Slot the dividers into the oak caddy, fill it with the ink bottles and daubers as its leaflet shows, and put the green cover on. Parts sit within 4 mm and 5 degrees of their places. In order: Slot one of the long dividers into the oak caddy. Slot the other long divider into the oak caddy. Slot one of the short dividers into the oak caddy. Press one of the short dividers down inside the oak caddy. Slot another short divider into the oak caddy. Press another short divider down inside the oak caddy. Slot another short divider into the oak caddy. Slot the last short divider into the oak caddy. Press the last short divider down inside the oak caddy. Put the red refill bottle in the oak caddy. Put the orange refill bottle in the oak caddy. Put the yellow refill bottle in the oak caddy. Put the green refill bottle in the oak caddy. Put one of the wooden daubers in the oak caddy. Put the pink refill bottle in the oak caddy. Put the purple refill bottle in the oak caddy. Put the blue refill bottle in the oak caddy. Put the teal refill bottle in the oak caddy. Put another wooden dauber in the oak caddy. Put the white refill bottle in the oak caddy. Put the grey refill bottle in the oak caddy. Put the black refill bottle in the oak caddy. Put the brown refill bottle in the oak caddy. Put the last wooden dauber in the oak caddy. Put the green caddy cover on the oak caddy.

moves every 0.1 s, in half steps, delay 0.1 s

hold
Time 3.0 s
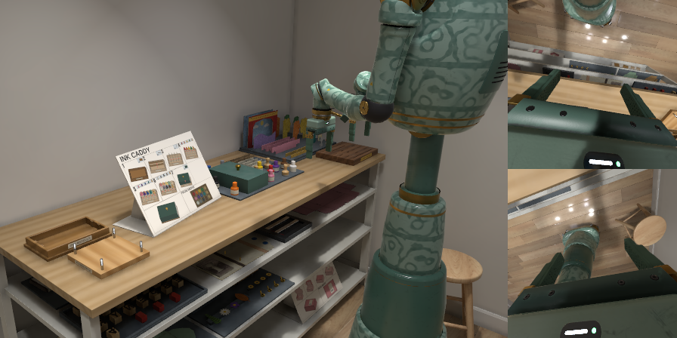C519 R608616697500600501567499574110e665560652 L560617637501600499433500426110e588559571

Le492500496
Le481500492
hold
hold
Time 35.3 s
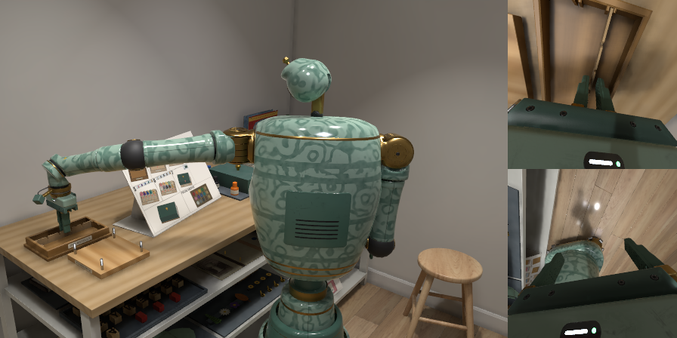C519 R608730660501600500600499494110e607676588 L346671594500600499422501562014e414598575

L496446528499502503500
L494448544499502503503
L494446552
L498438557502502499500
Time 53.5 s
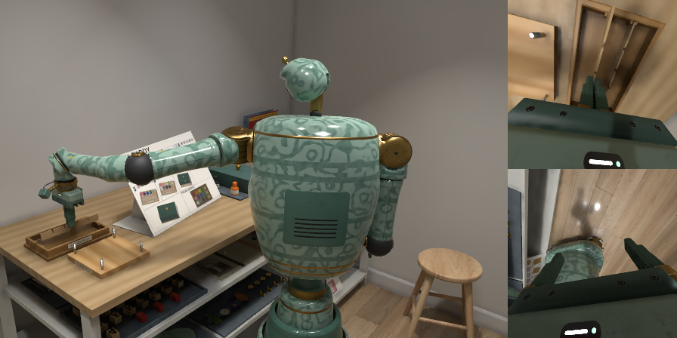C519 R607730661501600500600499494110e606676589 L355666587500600500422500562002e421605560

L500500500
hold
L499508503
L499516503
L498522501
L500526500
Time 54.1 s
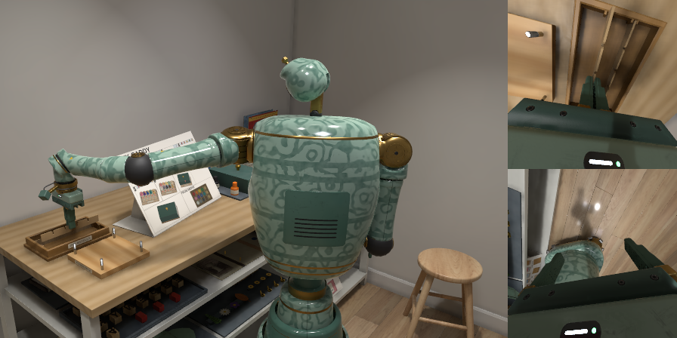C519 R607730661501600500600499494110e606676589 L355668588500600500422500562002e421606560

L500528500
L500528500
L500524500
L500516500502500499500
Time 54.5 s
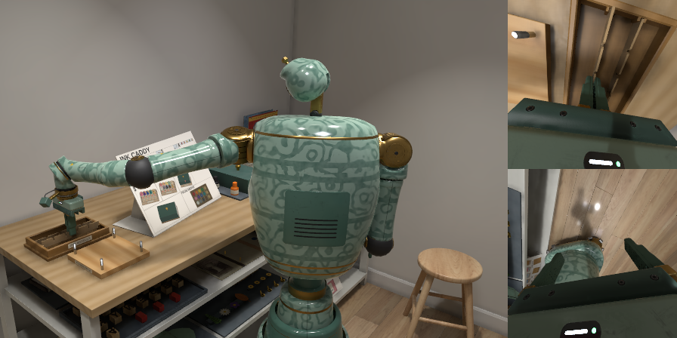C519 R607730661501600500600499494110e606676589 L354674588500600499422501562002e421609561

L500508500
hold
hold
L500502500500500500512
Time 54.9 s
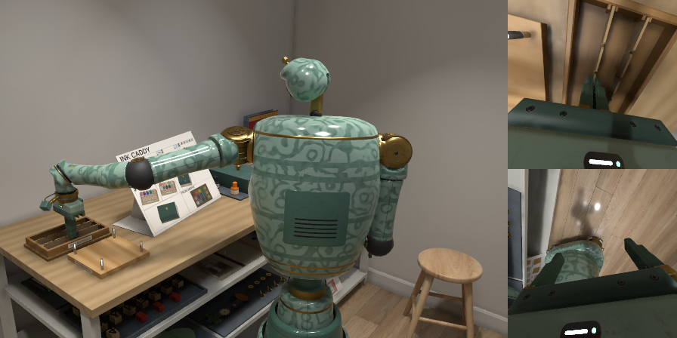C519 R607730661501600500600499494110e606676589 L354676588501600500422500562002e421610562

hold
hold
hold
L502492499
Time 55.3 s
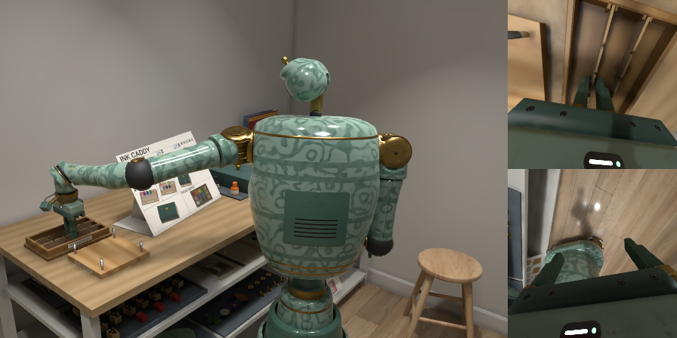C519 R607730661501600500600499494110e606676589 L354676588500600500422500562014e421610562

L502484499
L501468502e500492496
Re502498499 L500452504
L497436519501500497503
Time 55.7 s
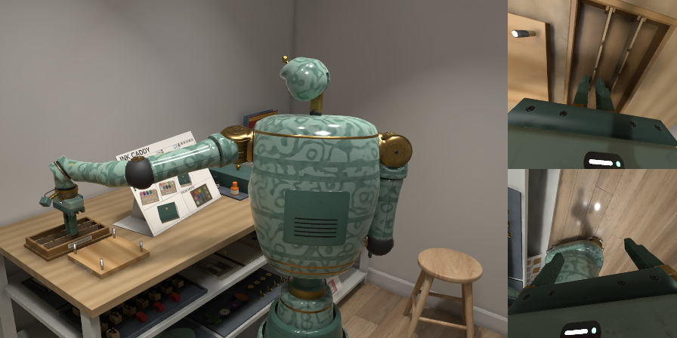C519 R607730662501600500600499494110e607675590 L354669588500600500422500562014e421608561

L495424541
L494420563502502499500
L497424575504502498500
L500428582
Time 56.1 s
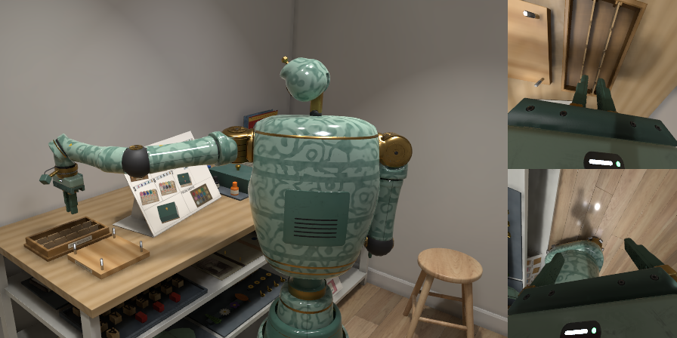C519 R607730661501600500600499494110e606676589 L353653600502600502422500563017e417599567

L502430588503502497500
L512432590503502497500
L523436590504502498500
L530444592502504499500
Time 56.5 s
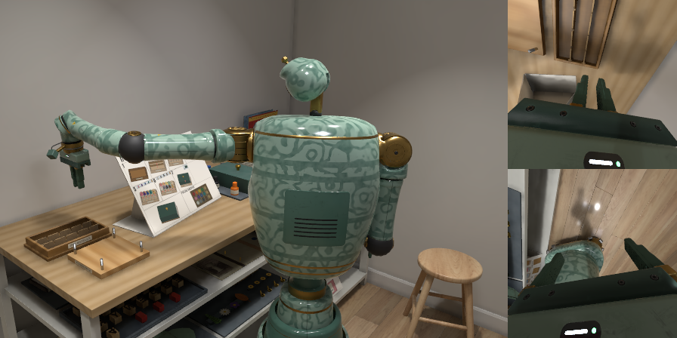C519 R607730662501600500600499494110e606676589 L356638619503600504423500564017e414592577

L537456595e490490543
L541466598502504499500
L542472600502504499500
L543480597500504500500
